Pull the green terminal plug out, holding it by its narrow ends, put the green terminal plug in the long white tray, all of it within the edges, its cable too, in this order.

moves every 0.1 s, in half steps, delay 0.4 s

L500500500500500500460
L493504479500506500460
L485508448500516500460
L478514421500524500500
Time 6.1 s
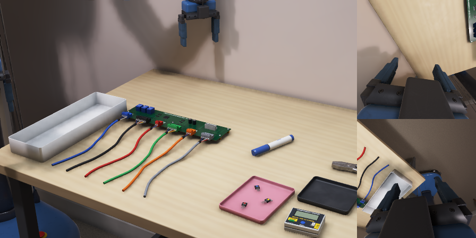C525 R380642574500600500406500467094e319591624 L509642695500600500406500467094e430592693

L472518405500528500500
L470520398500532500469
L470520396500532500500
L470522398498532499500
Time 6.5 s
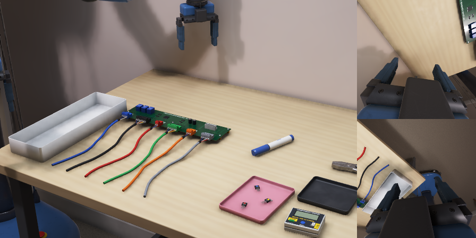C525 R380642574500600500406500467094e319591624 L507643687500600500403500475087e428593691

L472524399498532499500
L472524399500532500500
L472526397500532500500
L472528399498530499500
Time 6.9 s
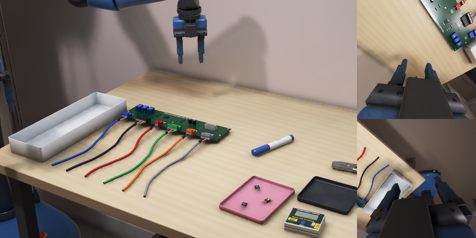C525 R380642573500600500406500467094e319591624 L501648664500600501400500498049e424595683

L471530401498530501500
L473532403499532502500
L474536406500532500500
L477542417498528499500
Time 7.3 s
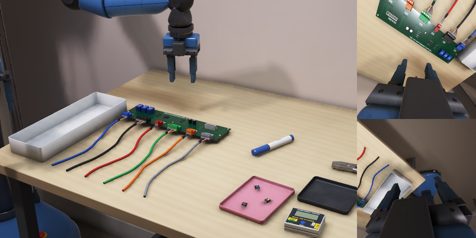C525 R380642574500600500406500467094e319591624 L495654642500600501403500523049e422595675

L481544433498524499500
L487546457498518499500
L495548480498510499500
L500542494498504499500
